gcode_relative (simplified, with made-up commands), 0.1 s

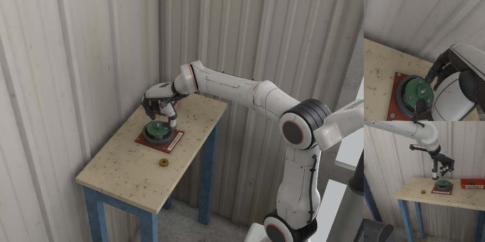R 584 -215 826, 0 0 -100, 94 -35 0, 23, tips 24 36 155, 24 97 156, 9 62 103, -14 58 90, -31 57 81. Camera 17 874 1880, 31 -70 -65, -91 -42 2

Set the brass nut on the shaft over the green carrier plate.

G91 G1 X-6.1 Y9.2 Z-4.4 A0.0 B0.1 C5.6 S22.5
M100 (little) 0.3 0.0 1.3
